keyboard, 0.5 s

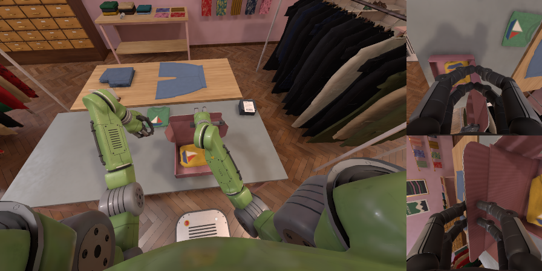R -14 501 454, -10 52 85, 7 85 -52, 11, tips 19 -15 148, 18 12 146, -18 12 146, -18 -13 147. L -267 534 389, 20 94 28, -18 -25 95, 0, tips 18 8 146, 18 -5 146, -18 -7 145, -18 6 145. Base. Camera 830, 0 83 56, 100 0 0

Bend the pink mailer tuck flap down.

R> d1 f8 s8 i15 j2 x11 thumb 0 4 -2 ring 0 1 -1
